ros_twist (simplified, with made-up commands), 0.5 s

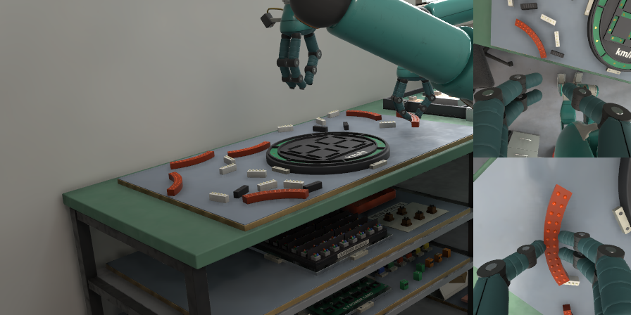R 446 -257 73, 5 5 -100, 71 70 7, 14, tips 0 -16 145, 12 15 146, -12 15 146. L 450 235 251, 0 0 -100, 0 -100 0, 24, tips 0 21 145, 12 -20 146, -12 -20 146. Base. Camera -251 1291 463, 62 -74 -27, -78 -62 -9

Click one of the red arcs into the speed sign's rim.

right_twist: {linear: {x: 0.035, y: 0.219, z: 0.018}, angular: {x: 0.00, y: 0.00, z: 0.08}}
right_gripper: {position: 0.000}
right_thumb: {thumb_x: 0.000, thumb_y: 0.000, thumb_z: 0.000}
right_index: {index_x: 0.000, index_y: 0.000, index_z: 0.000}
right_middle: {middle_x: 0.000, middle_y: 0.000, middle_z: 0.000}
left_twist: {linear: {x: 0.000, y: 0.000, z: 0.000}, angular: {x: 0.00, y: 0.00, z: 0.00}}
left_gripper: {position: 0.023}
left_thumb: {thumb_x: 0.000, thumb_y: 0.000, thumb_z: 0.000}
left_index: {index_x: 0.000, index_y: 0.000, index_z: 0.000}
left_middle: {middle_x: 0.000, middle_y: 0.000, middle_z: 0.000}
cmd_vel: {linear: {x: 0.000, y: 0.000}, angular: {z: 0.000}}
